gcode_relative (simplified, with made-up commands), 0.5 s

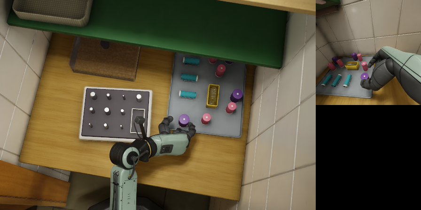R 539 95 966, 68 20 -71, 29 -96 0, 32, tips 20 21 149, 20 91 150, 8 53 90, -14 48 80. Base. Camera 261 -8 2273, 21 15 -97, 57 -82 0

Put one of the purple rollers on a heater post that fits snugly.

G91 G1 X-0.1 Y-0.2 Z-16.2 A0.0 B0.0 C0.0 S31.6
